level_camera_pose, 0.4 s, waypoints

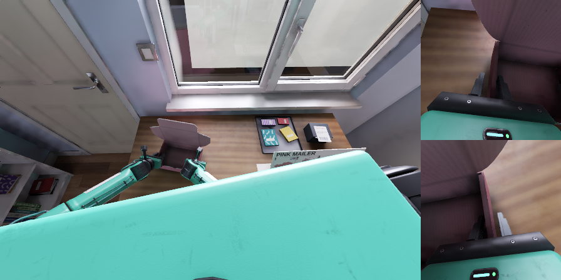R -69 841 328, 10 85 51, 98 0 -21, 32. L -299 814 364, 16 69 70, 98 0 -22, 30. Base. Head -12 60. Camera 864, 0 87 50, 100 0 0
R483710332510585551598500479032 L425704341516569570598500478030 B500500500 E500500

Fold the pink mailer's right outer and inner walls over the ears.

R483709332511583554598501479032 L426707344512583554598500478030
